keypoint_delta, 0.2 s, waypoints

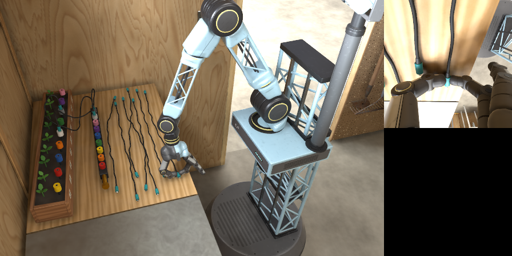R -41 1185 1038, 13 98 -17, 93 -6 36, 5, tips 0 -16 156, 30 99 174, 0 12 159, -30 103 173. Base. Camera 2073, 1 66 75, 100 -2 0

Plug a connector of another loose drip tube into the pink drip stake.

R496473498503499501494501498t500516489i500492503m500472480r500492504 B500500500
